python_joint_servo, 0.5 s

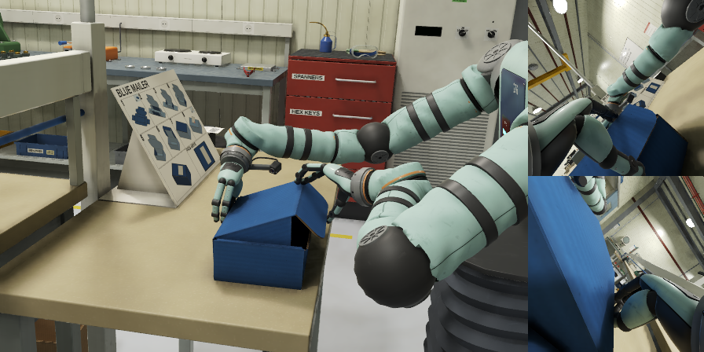R joints 58 15 -20 55 110 -83 -50, 590 -1 862, 8 40 -91, 0 92 40, 7, tips 12 29 104, 17 49 105, 3 49 105. L joints 52 39 -76 131 -1 -80 102, 418 -23 913, 55 -34 -76, -65 40 -65, 77, tips 14 7 104, 18 -81 107, 4 -85 106. Torso joints 230. Base. Camera 317 976 1255, 19 -94 -29, -98 -21 4
right.servo_j([1.006, 0.271, -0.354, 0.965, 1.922, -1.447, -0.879])
right.gripper.move(0.007)
right.move_thumb(0.012, 0.029, 0.104)
right.move_index(0.017, 0.049, 0.105)
right.move_middle(0.003, 0.049, 0.105)
left.servo_j([0.910, 0.689, -1.318, 2.291, -0.010, -1.403, 1.783])
left.gripper.move(0.077)
left.move_thumb(0.014, 0.007, 0.104)
left.move_index(0.018, -0.081, 0.107)
left.move_middle(0.004, -0.085, 0.106)
torso.move(0.230)
base.move(0.000, 0.000, 0.000)

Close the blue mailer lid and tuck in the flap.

right.servo_j([1.005, 0.272, -0.354, 0.970, 1.921, -1.446, -0.876])
right.move_thumb(0.014, 0.030, 0.104)
right.move_index(0.018, 0.049, 0.105)
right.move_middle(0.003, 0.050, 0.105)
left.servo_j([0.984, 0.726, -1.288, 2.216, 0.007, -1.294, 1.789])
left.gripper.move(0.081)
left.move_thumb(0.012, 0.012, 0.102)
left.move_index(0.018, -0.090, 0.104)
left.move_middle(0.004, -0.088, 0.105)
